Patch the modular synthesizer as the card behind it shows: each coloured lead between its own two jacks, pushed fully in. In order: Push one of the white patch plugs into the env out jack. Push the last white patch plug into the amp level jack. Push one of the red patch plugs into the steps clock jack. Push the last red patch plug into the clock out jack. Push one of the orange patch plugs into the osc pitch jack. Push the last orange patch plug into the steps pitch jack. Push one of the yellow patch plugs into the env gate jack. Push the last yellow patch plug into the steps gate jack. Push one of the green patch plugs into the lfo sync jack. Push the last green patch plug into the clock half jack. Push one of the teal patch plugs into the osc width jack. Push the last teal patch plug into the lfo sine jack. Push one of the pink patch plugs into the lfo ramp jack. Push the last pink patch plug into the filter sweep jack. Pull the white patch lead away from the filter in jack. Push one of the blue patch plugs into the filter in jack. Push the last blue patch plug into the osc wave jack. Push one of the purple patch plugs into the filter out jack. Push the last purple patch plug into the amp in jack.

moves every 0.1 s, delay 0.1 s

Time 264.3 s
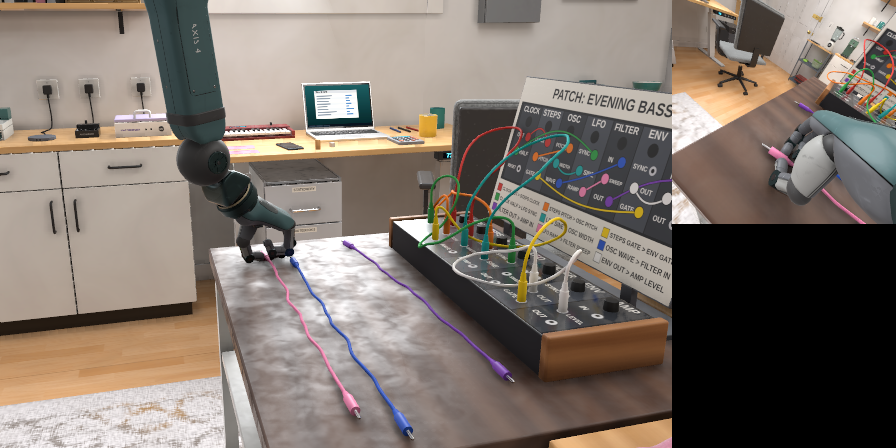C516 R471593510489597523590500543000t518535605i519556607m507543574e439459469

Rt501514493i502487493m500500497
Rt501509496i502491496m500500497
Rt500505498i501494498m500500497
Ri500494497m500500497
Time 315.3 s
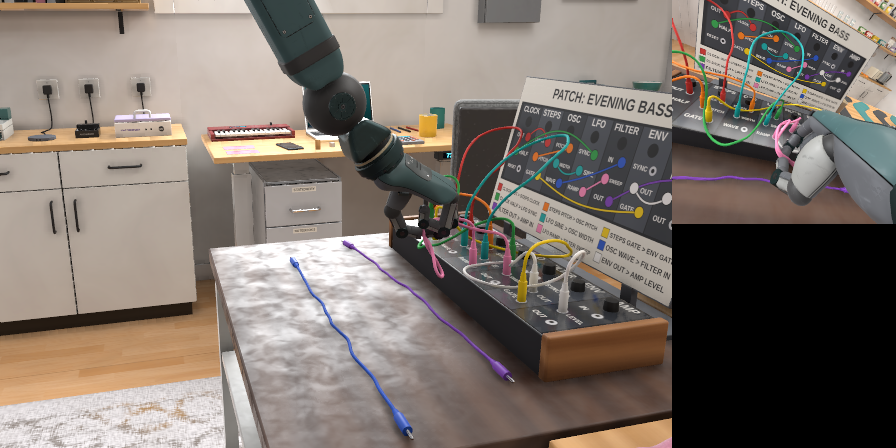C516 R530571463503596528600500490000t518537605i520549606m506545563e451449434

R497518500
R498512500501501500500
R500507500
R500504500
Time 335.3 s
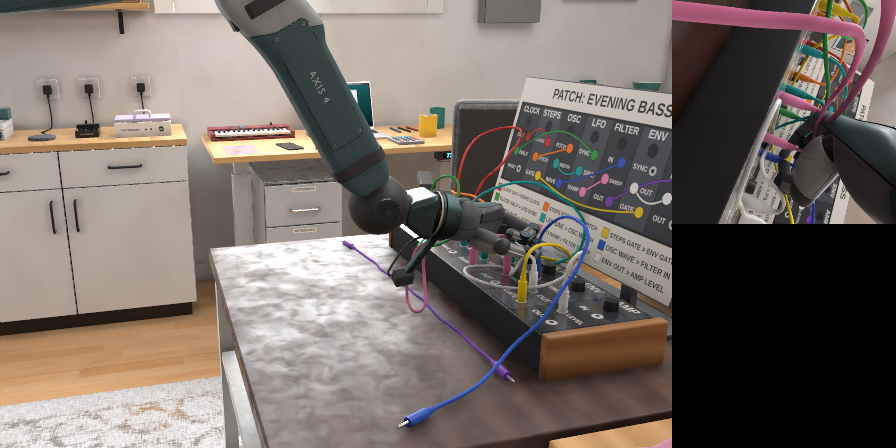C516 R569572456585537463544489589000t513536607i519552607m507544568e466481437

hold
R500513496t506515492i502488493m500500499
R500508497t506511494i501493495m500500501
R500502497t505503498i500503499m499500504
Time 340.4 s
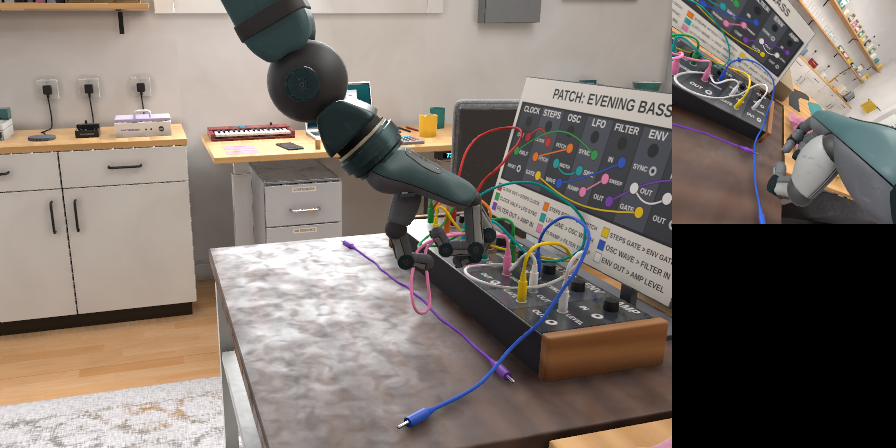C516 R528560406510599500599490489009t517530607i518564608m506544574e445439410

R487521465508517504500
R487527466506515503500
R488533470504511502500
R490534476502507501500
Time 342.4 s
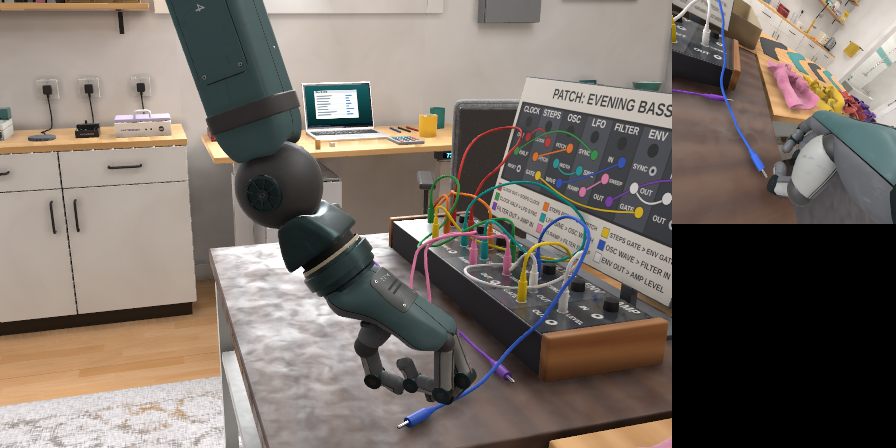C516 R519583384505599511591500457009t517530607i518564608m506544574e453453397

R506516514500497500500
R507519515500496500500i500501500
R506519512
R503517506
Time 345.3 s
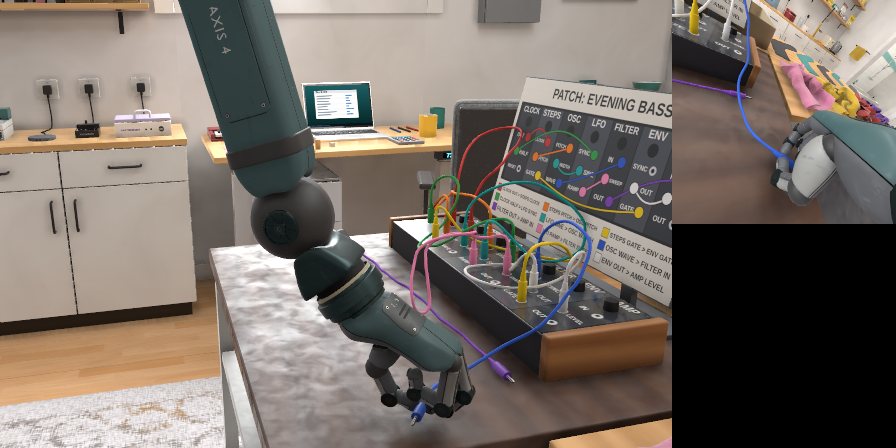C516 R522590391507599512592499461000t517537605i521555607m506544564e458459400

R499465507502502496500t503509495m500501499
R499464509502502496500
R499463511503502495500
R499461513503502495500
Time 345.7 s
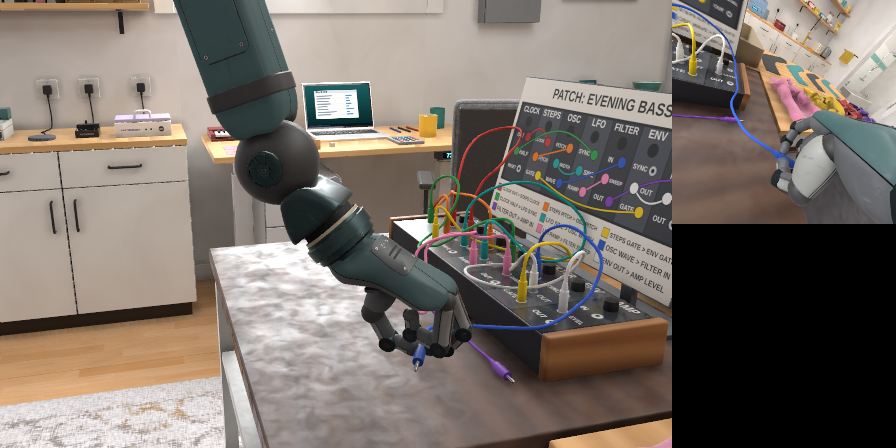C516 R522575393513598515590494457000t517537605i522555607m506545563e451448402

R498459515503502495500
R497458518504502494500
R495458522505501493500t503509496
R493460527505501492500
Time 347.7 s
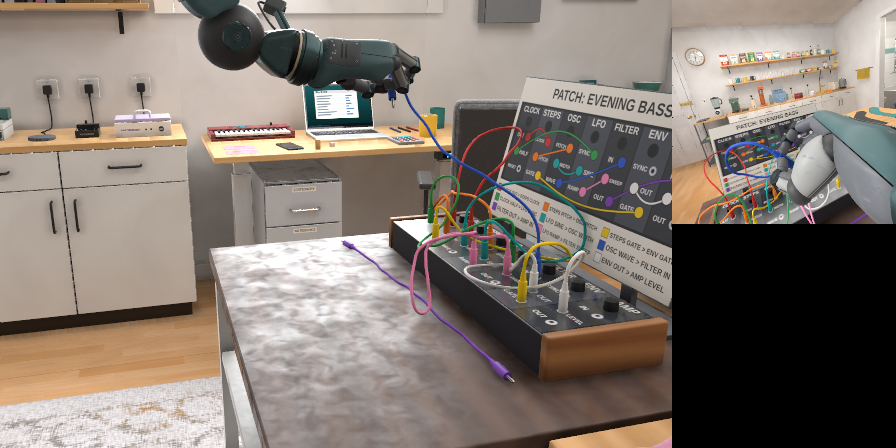C516 R522520475547552571588477459000t518536606i522555607m506545563e428428432

R538503539512498497500
R544506532511499496500
R548510523510501497500
R549517513509502497500
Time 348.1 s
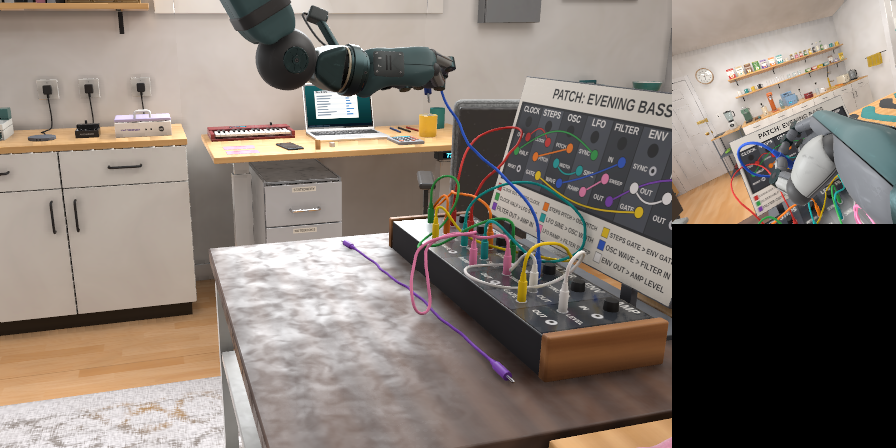C516 R537520493546536581589480458000t519536606i522555607m506545563e440439440

R544528501508503497500
R530539492507504498500
R507547484506503498500
R489550479505503498500
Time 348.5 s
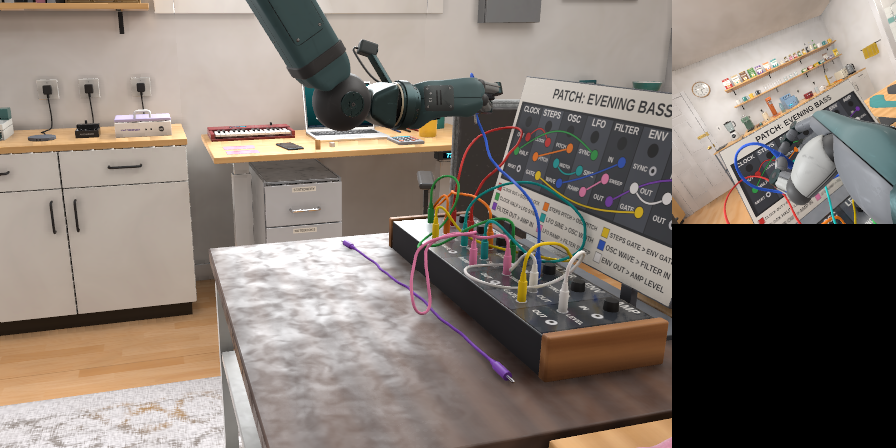C516 R553529496550525583587483453000t519536606i522555608m506545563e453456444

R481551479504502498500
R482552483505502499500
R487553489507501498500
R492550493507501498500
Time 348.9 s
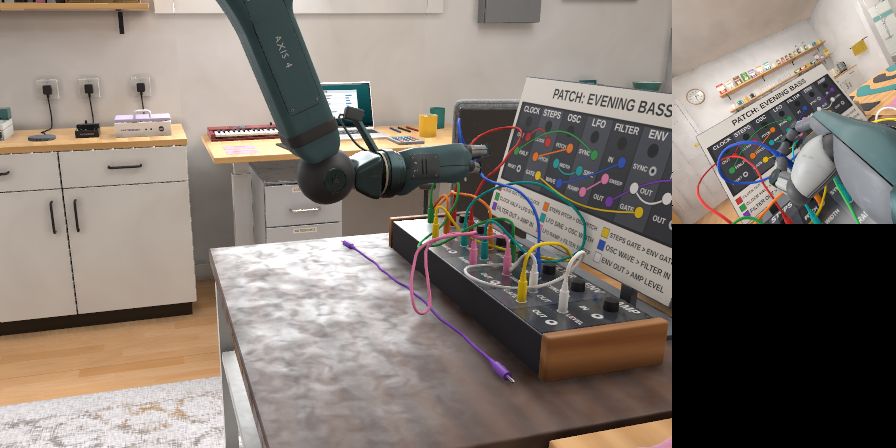C516 R548550488553518583585484449000t519536606i522555608m506545563e460470445

R496542496505500498500
R498531498503500499500
R499520499
R500512499t500510495
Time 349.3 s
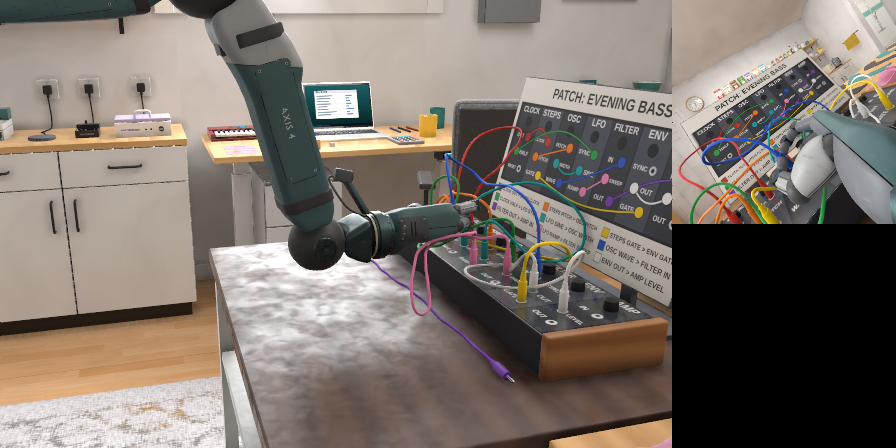C516 R545566487554510584584486448000t519536606i522555608m506545563e464487446

R501506499
R500504499
R500502500
hold
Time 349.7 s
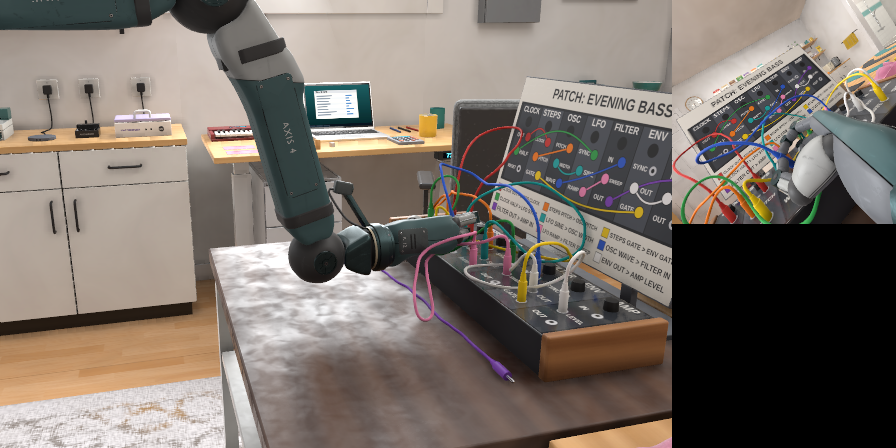C516 R545569486554510584584486448000t516537606i522555607m506545563e464490446

hold
hold
R500501500500500501500
R500502500501500504500
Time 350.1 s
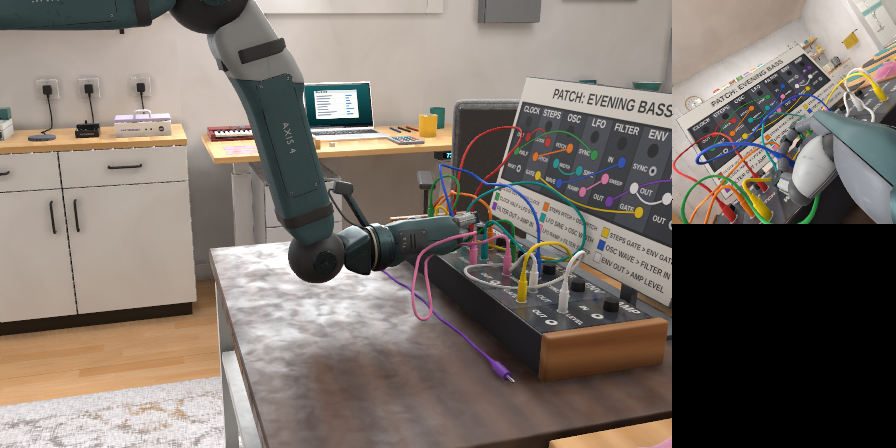C516 R545570487554510584584486448000t516537606i522555607m506545563e464490446

R500503500502500507500
R500504501502500509500
R500503501501500509500
R500502501501500506500
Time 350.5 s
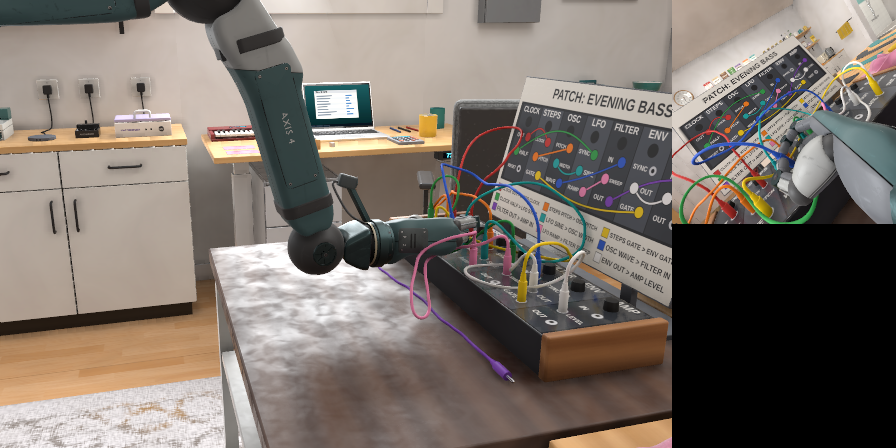C516 R545570487553514584585496448000t516537606i522555607m506545563e464487446

R500502500501500503500
hold
R500501500
hold
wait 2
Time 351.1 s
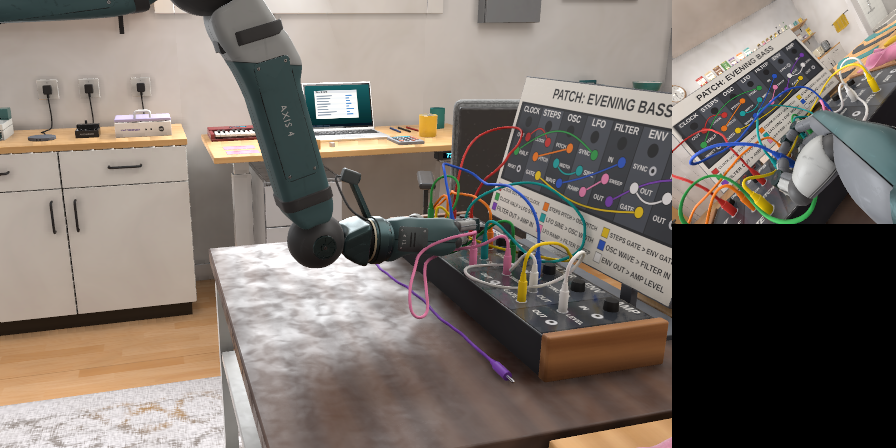C516 R545571487552515584585500447000t516537606i522555607m506545563e464485446

R502502500499500505500
R502503501499500509500
R501504501500500507500
R501505500500500503500
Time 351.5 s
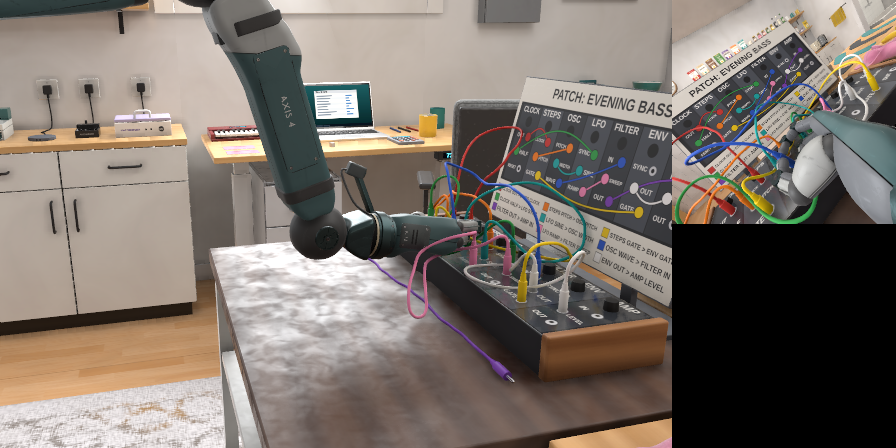C516 R545571487551520584585506447000t516537606i522555607m506545563e463483446

R501505500
R500505500
R499504499
hold
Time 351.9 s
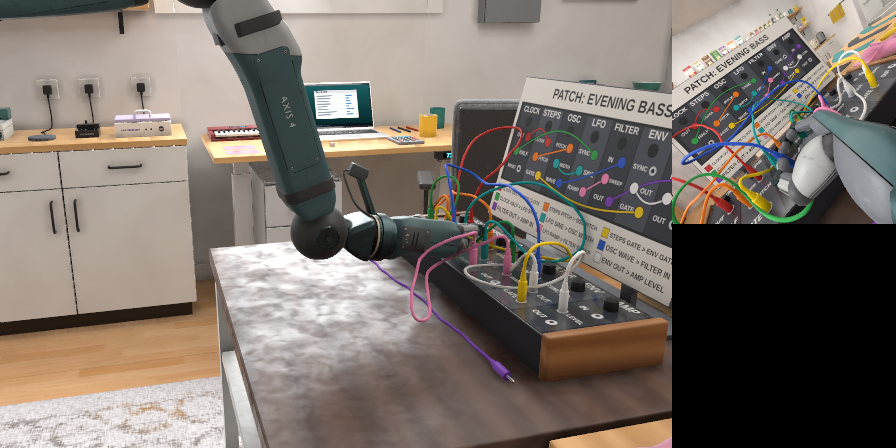C516 R546573487551521584585507447000t516537606i522555607m506545563e463483446

R499504498
R498504498499500501500
R499503497495500502500
R500503497491499503500
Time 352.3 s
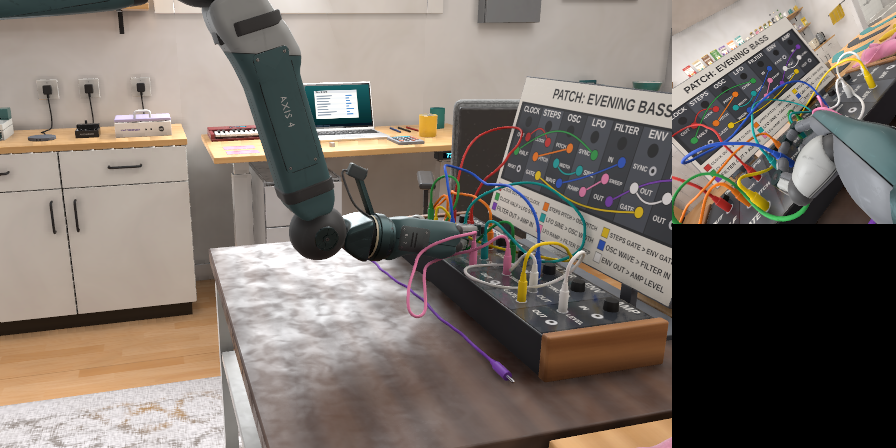C516 R545573487551522583585506447000t516537606i522555607m506545563e463483446

R500503496489498504500
R500503496489498504500
R501503496489498504500
R501503496489498503500
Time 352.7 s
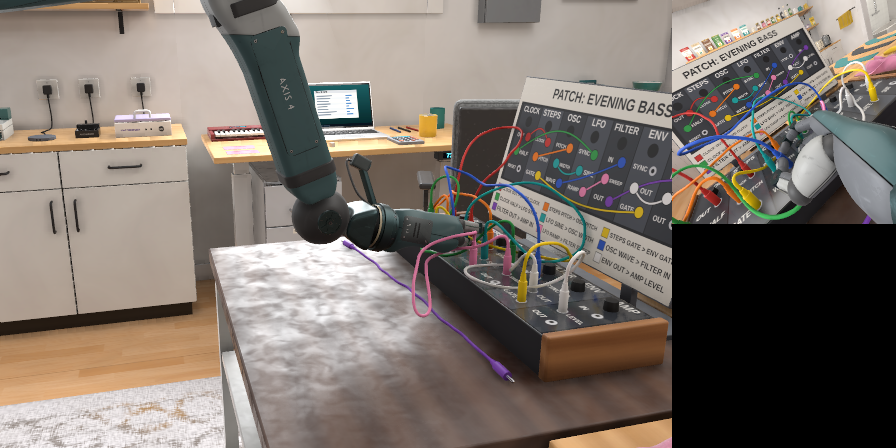C516 R545573485547536580586502448000t517536606i522555608m506545563e462478445

R500503497492498502500
R500503498495499502500
hold
R500502500
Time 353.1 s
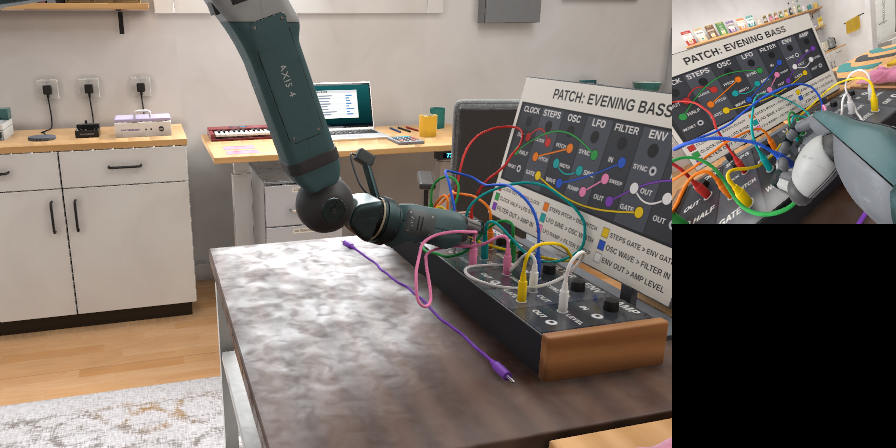C516 R545574484544546577587500450000t517536606i522555607m506545562e462475444

hold
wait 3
R500501501
R500499502
R500497503
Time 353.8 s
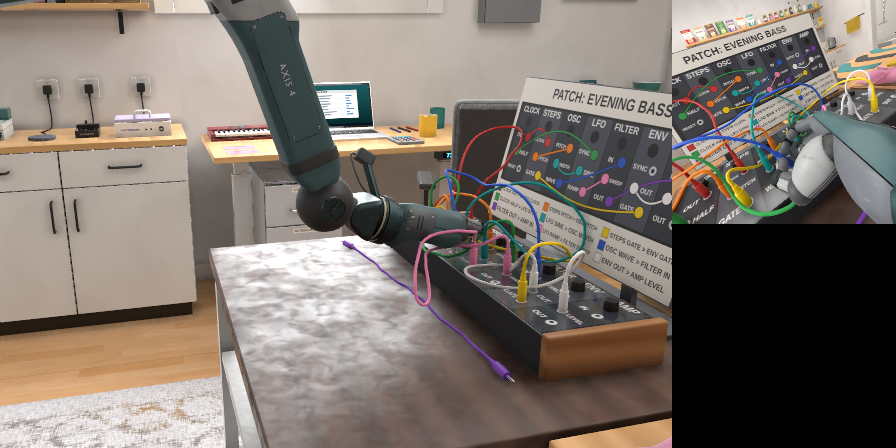C516 R545574484544546577587500450000t517537606i522555608m506545562e462475444

R501496504500499500500
R500496504
R500497503
R500498502
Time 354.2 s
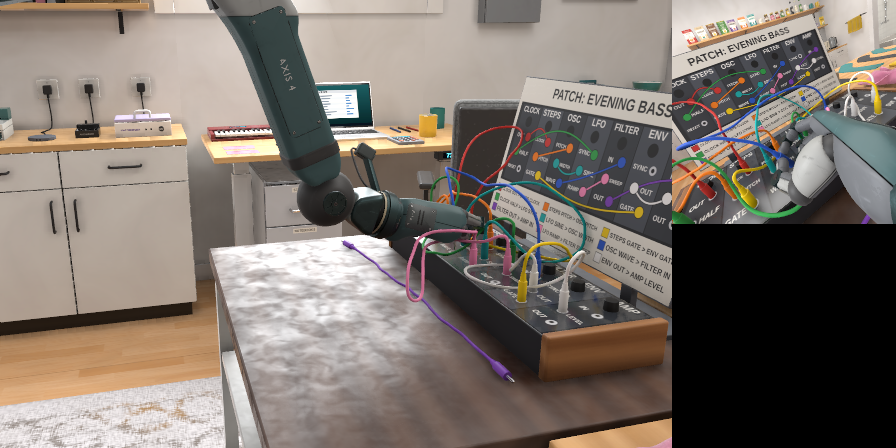C516 R545572486544546577587500451000t517537606i522555608m506545562e461473444

hold
R500500501
hold
hold
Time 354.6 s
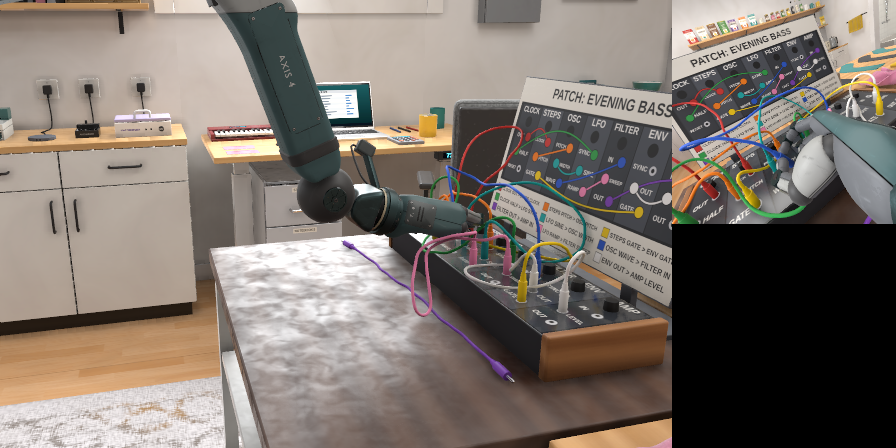C516 R545572486543546578587500451000t517537606i522555608m506545562e461473445

hold
hold
hold
R500501501505502498500
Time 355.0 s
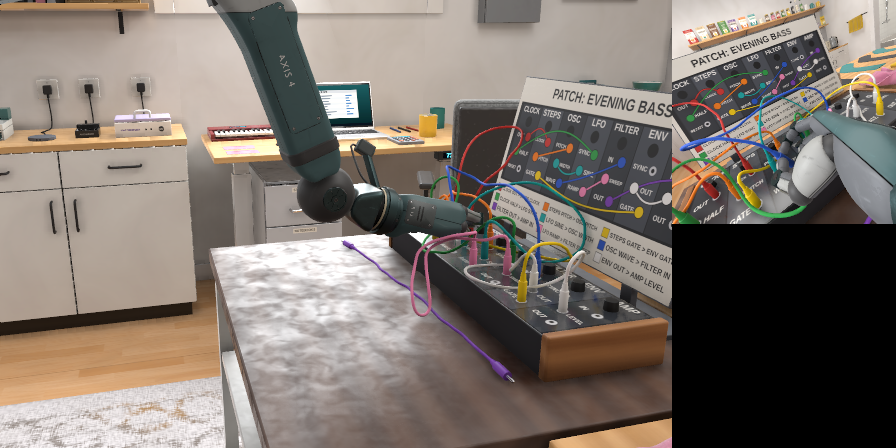C516 R545571486543546578587500451000t516537606i522555608m506545562e461473445

R500502502511503497500
R500503502514503497500
R500503501513503497500
R500502501509502498500
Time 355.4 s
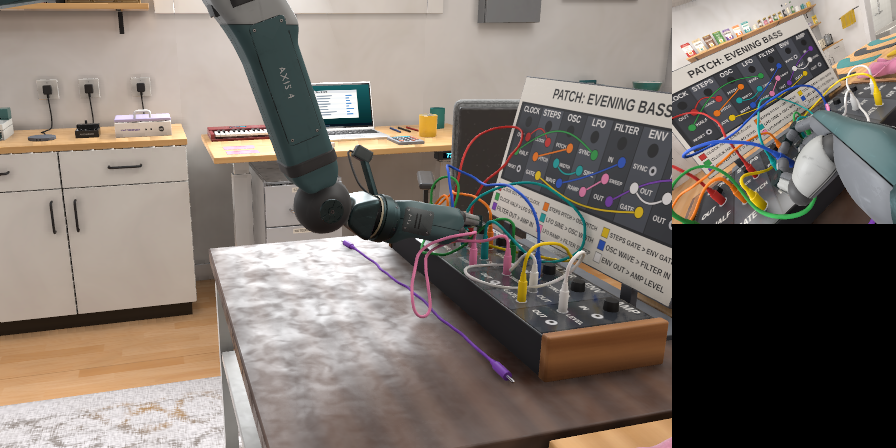C516 R545571487547535581586504449000t516537606i522555608m506545562e462476445

R500502500505501499500
hold
hold
hold
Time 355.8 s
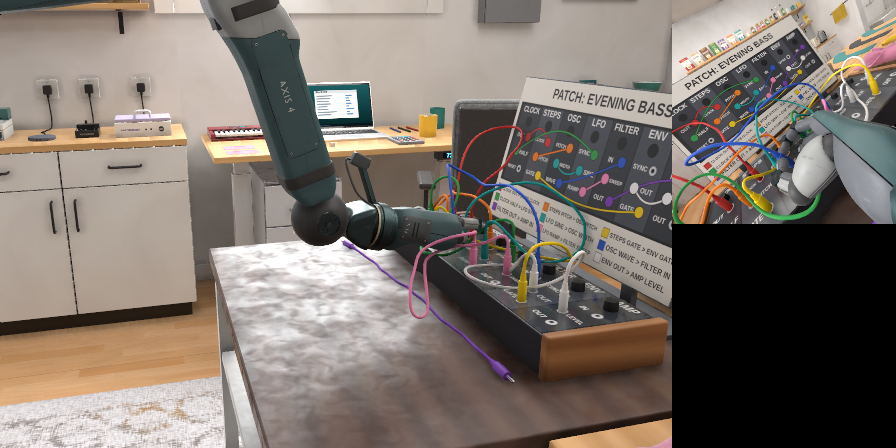C516 R545571487549526583585507447000t516537606i522555608m506545562e462479446

hold
hold
hold
R499502500503500498500
R498504500505501497500
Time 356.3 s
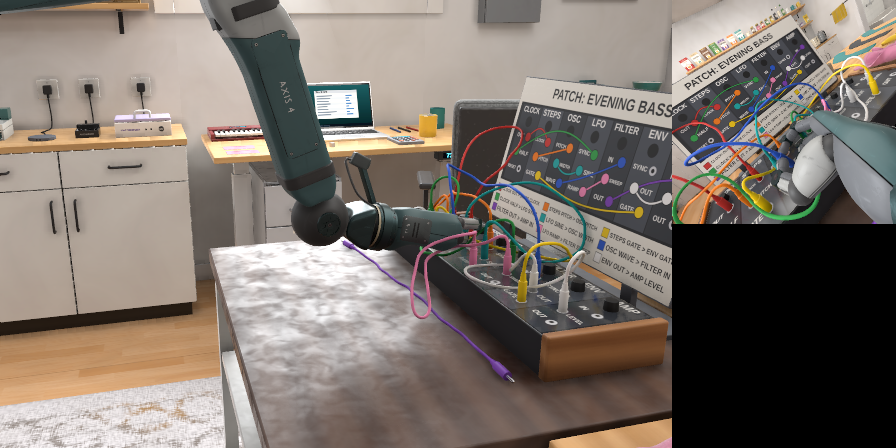C516 R545571487549526583585507447000t516537606i522555608m506545562e462479446

R498505500
R500505500
R500505500
R500505499
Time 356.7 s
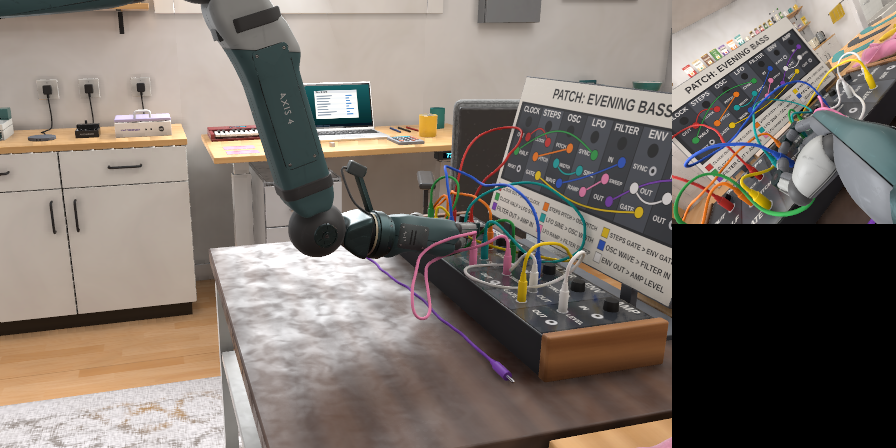C516 R545573487550521584585507447000t516537606i522555608m506545563e463482446

R500504499
R499504498
R498504498
hold
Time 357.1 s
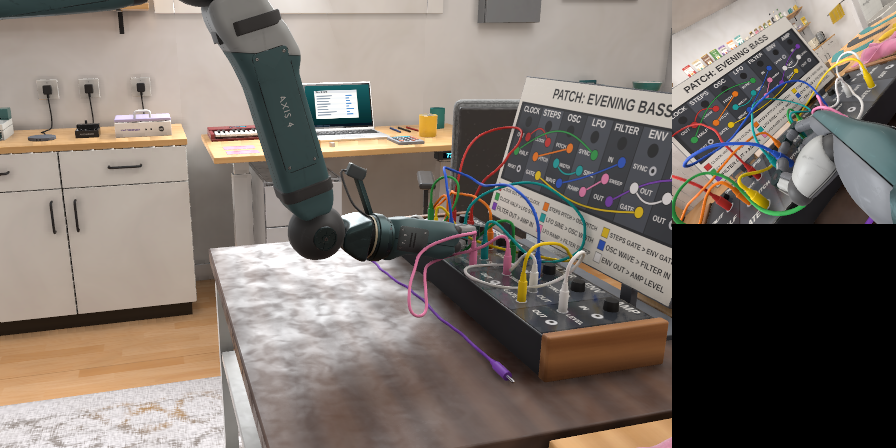C516 R545573487551521584585507447000t517537606i522555608m506545563e463483446

R499503498496500501500
R501503497491499503500
R501503496489498504500
R501503496488498504500
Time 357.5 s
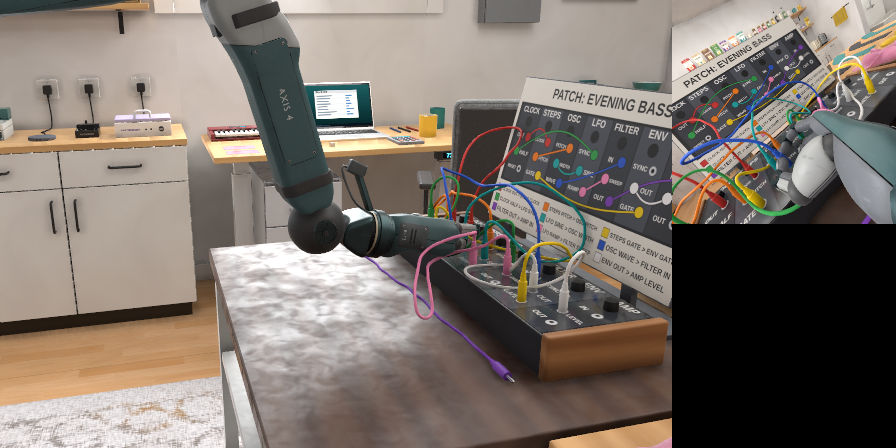C516 R545573486549529582585504448000t517536606i522555608m506545562e463481446

R502503497488498504500
R502503497489498503500
R501503497492498502500
R500503498496499502500
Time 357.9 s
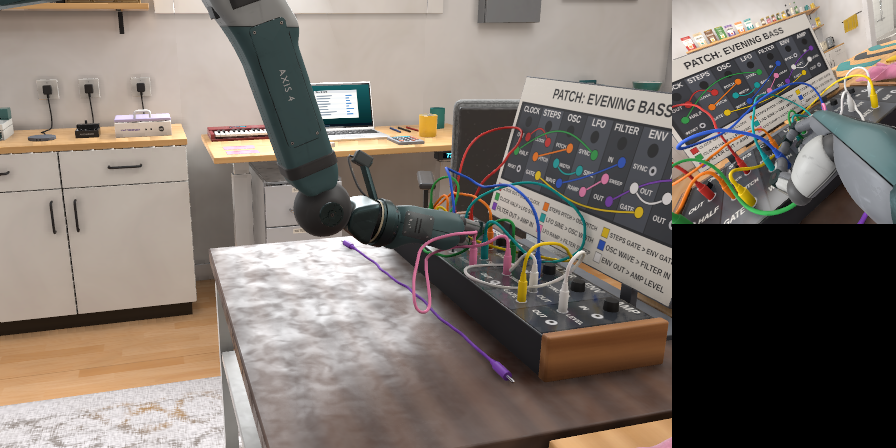C516 R545574485545543578587500450000t518536606i522555608m506545562e462476445

hold
hold
hold
hold
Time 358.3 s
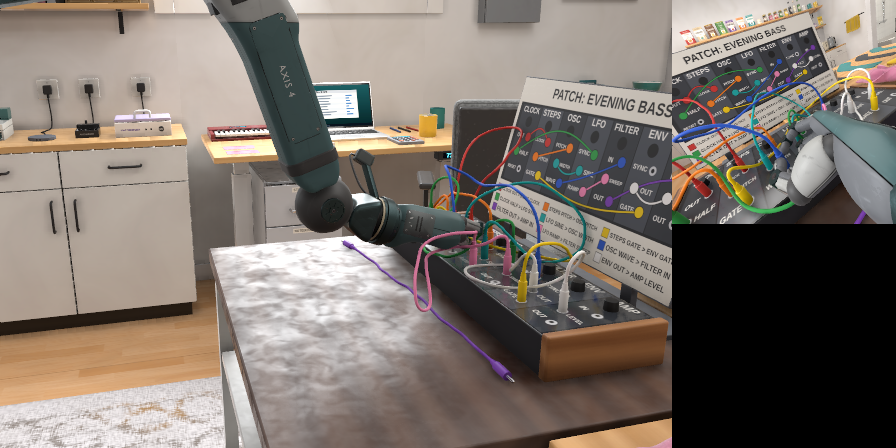C516 R545574484544545577587500450000t518535607i522555608m506545562e462475444

hold
R501504498
R501505498
R501505498
hold
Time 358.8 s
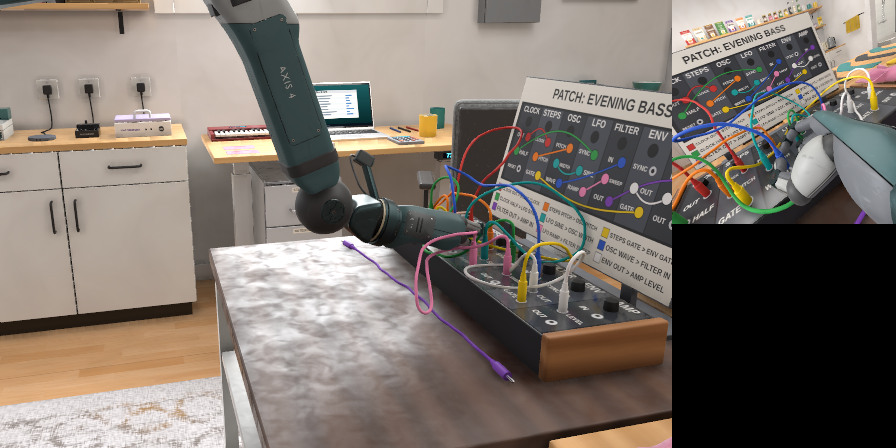C516 R545575484544545577587500450000t519535607i522555608m506545562e462475444

hold
R500504499
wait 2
R500506499
R500508498
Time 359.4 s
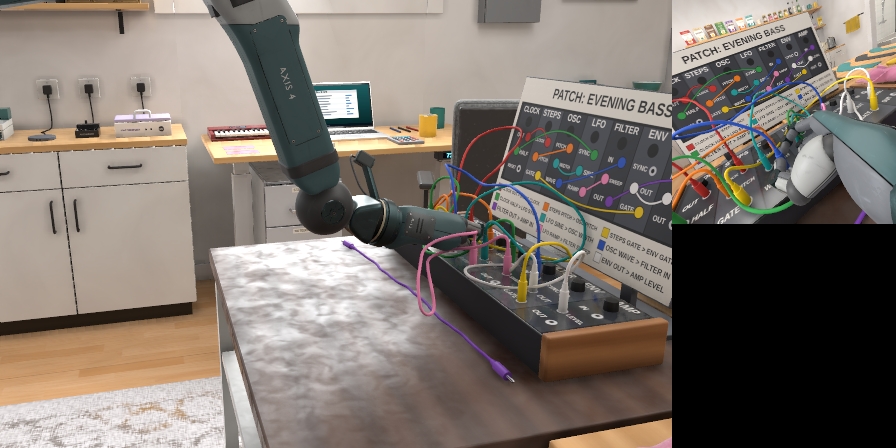C516 R545575484545545577587500450000t519535607i522555607m506545562e462476444

R500510498
R500510499
hold
hold
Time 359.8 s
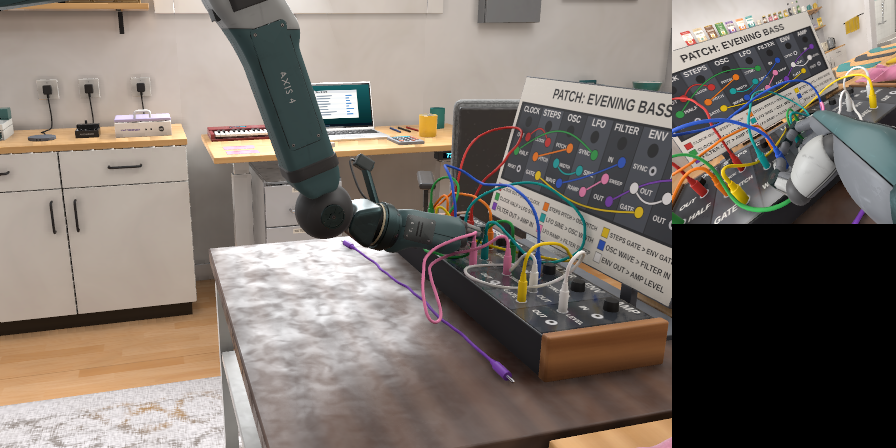C516 R545576484545545577587500450000t520535607i522555607m506545563e462477444

hold
hold
R499505500t499512494i498490495
R499503500t499510495i498491496m500500502
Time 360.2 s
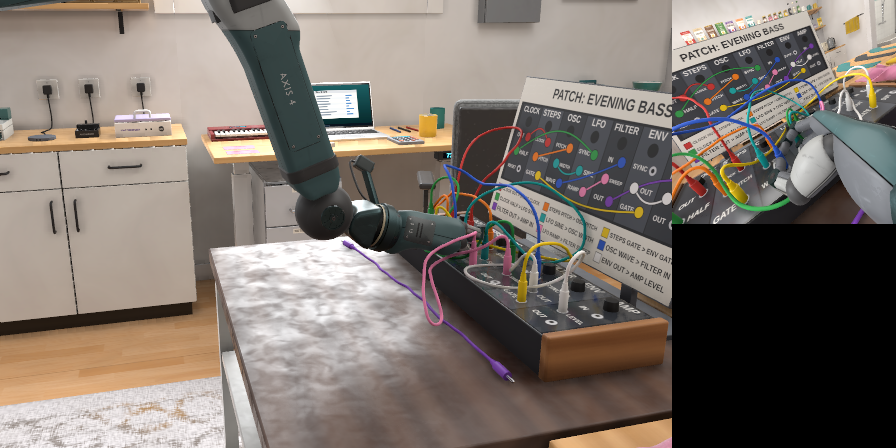C516 R545576484545545577587500450000t520535607i522555607m506545563e462477444

R499503501t498505497i496499498m500499506
R499502501500500500500t498499499i496505500m500498508
R499499500500500497500t499498500i499506500m500500506
R500495500501500493500t499497500i499506500m500500504
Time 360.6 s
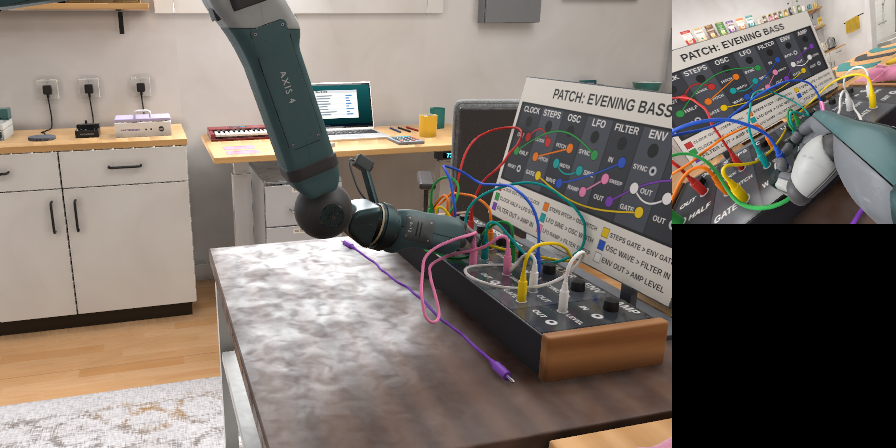C516 R545576484545545577587499450000t518535606i518557607m506543569e462477444

R501491500502500491500m500501504
R500490500501500492500i499503500m500500502
R500493500501500494500m500500502
R501497500m500500502
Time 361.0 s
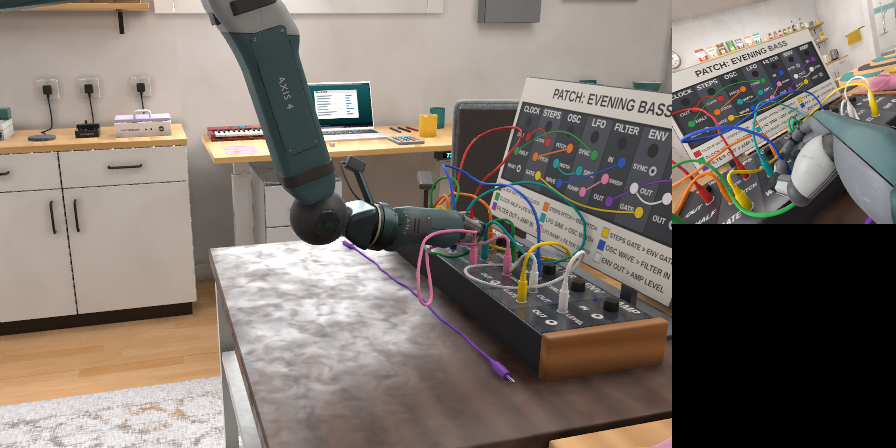C516 R545572484549539578586491451006t518533606i518562608m506544573e463478444

Ri500499500
hold
Rt500501500i500498500
hold
Rt500505500i501495500
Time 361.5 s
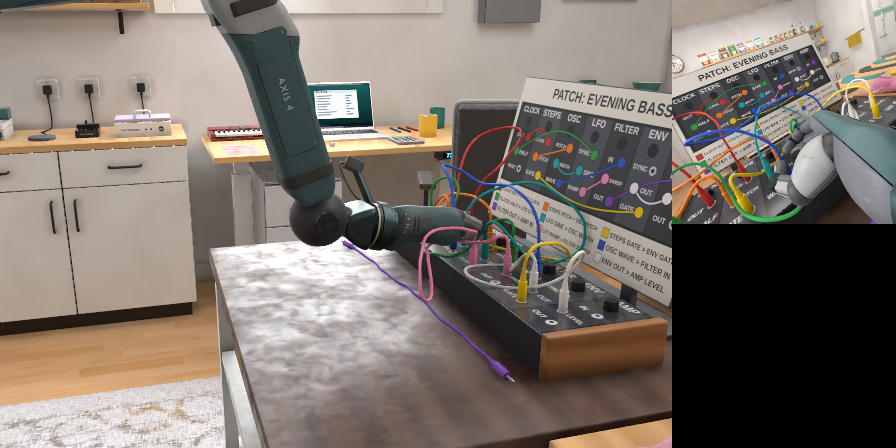C516 R545571484550537578586490450005t518533606i518562608m506544574e463478444

R499501500t500504500
Ri501495500
Rt500497500i500495500
Ri500495500
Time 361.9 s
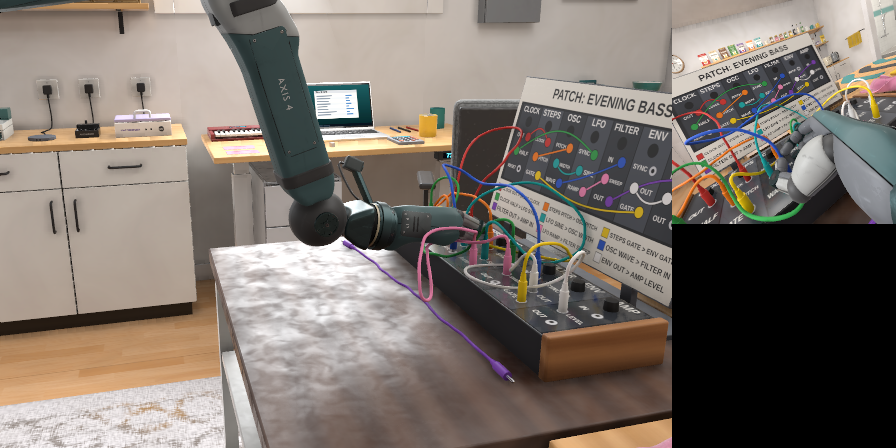C516 R545571484549537579586490451000t518536607i519556608m506544574e463478444

R500503500i500495500
R500506500i501495499
R500507500i501495499
R500508500t500507497i501494496m500500499
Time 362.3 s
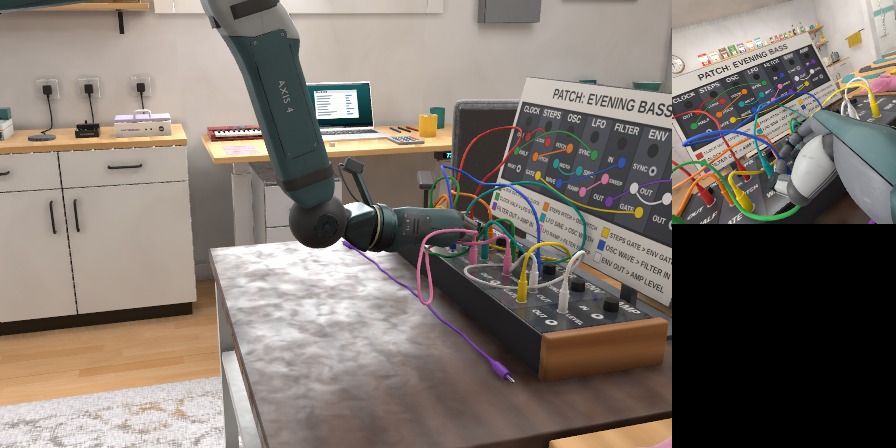C516 R545572484550537579586490450000t518532606i519552608m506544574e463478444

R500510500t501516492i503487490m500500497
R500512500t502524485i505480483
R499514500t501524484m500500497
R499515500t501524484m500500497
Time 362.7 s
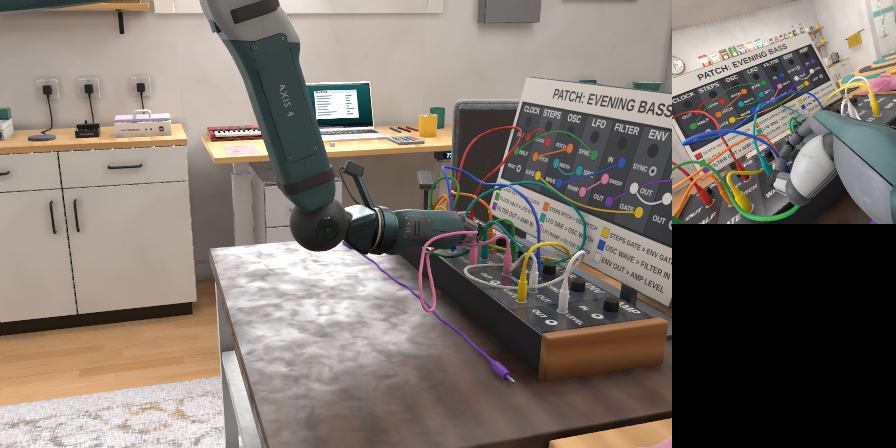C516 R546573484550536579586489450000t521534607i519551606m506544572e463480444

R498515501i504480486m500500497
Rm500500497
hold
R498511501t500524483i504479485m500500497
